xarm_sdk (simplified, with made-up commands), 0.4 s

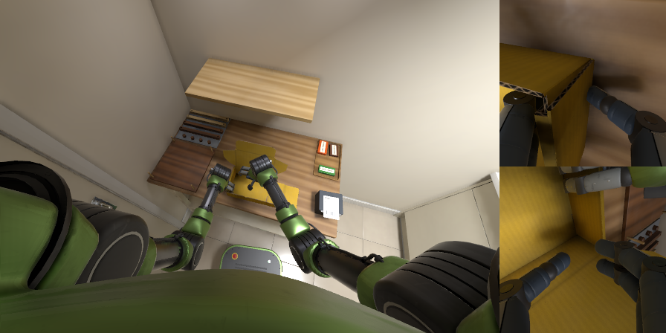R 511 90 126, 29 58 -76, 15 76 63, 26, tips 0 -22 146, 12 21 147, -12 22 147. L 460 178 23, 4 -34 -94, 14 93 -33, 3, tips 0 11 143, 12 -9 145, -12 -9 145. Base. Head 8 61. Camera 98 10 981, 48 7 -88, 14 -99 0
right.set_servo_cartesian([511.5, 90.2, 125.8, 140.3, 7.7, 162.4])
right.set_gripper_position(176)
right.move_thumb(0.0, -21.9, 145.5)
right.move_index(11.5, 21.0, 146.6)
right.move_middle(-11.5, 21.5, 146.8)
left.set_servo_cartesian([460.5, 177.7, 22.7, -160.8, 5.0, 173.0])
left.set_gripper_position(23)
left.move_thumb(0.0, 11.3, 143.0)
left.move_index(11.5, -9.3, 145.4)
left.move_middle(-11.5, -9.1, 145.5)
base.move(0.0, 0.0, 0.0)
head.move(7.9, 61.0)

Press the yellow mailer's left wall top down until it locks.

right.set_servo_cartesian([522.9, 159.6, 128.0, 128.0, 5.8, 157.7])
right.set_gripper_position(178)
right.move_thumb(0.0, -22.2, 145.6)
right.move_index(11.5, 20.9, 146.7)
right.move_middle(-11.5, 22.2, 146.6)
left.set_servo_cartesian([460.5, 177.5, 22.6, -160.8, 5.0, 172.9])
left.set_gripper_position(0)
left.move_thumb(0.0, -11.7, 130.0)
left.move_index(11.5, 10.8, 134.6)
left.move_middle(-11.5, 11.7, 134.7)
